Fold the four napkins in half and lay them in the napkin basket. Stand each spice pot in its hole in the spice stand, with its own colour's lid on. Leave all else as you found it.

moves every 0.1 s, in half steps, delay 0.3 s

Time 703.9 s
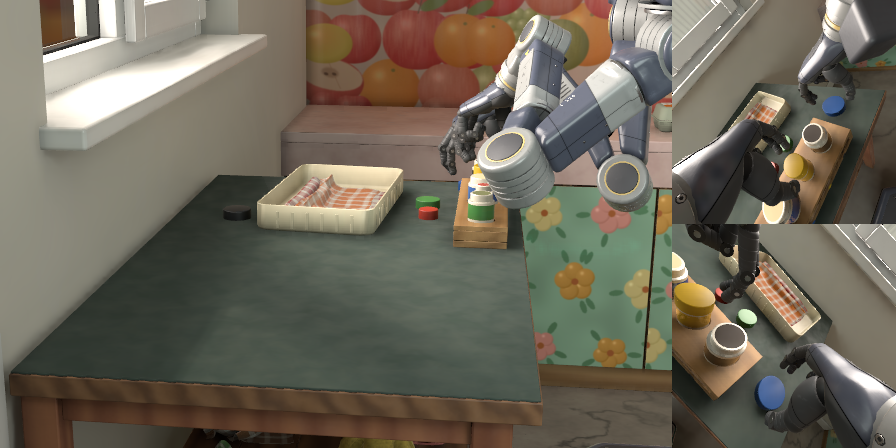C516 R570621770500600500401500488066t515506624i524587626m506587626r490540566l479539559e634622736 L570607728500600500578500437046t514484624i524423626m506423626r490460566l479461559e570595646

hold
L502500501t500495500i500506500m500506500
Lt500495500i500506500m500506500
Lt500496500i500506500m500506500
L502500501t500496500i500506500m500506500
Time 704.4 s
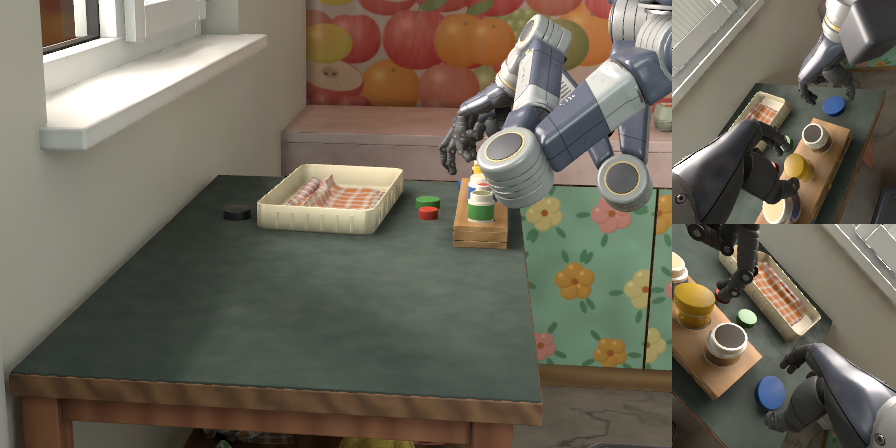C516 R570621770500600500401500488066t515506624i524587626m506587626r490540566l479539559e634622736 L570607728500600500578500437038t515480625i524427626m506427626r490460566l479461559e570595646

Lt500495500i500506500m500506500
Lt500495500i500506500m500506500
L503500499t500495500i500506500m500506500
Lt500495500i500506500m500506500
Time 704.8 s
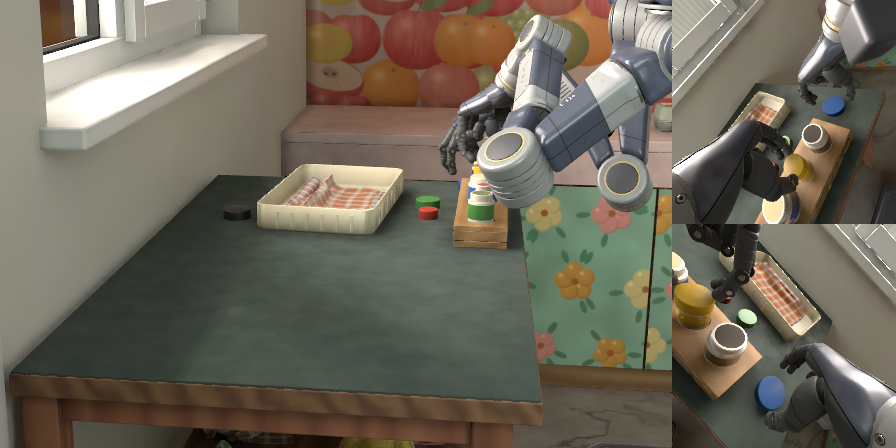C516 R570621770500600500401500488066t515506624i524587626m506587626r490540566l479539559e634622736 L570608728500600500578500437027t515476625i524434626m506434626r490460566l479461559e570595647

L502500501t500495500i500506500m500506500
L502502501t500495500i500506500m500506500
Lt500495500i500506500m500506500
Lt500494500i500506500m500506500
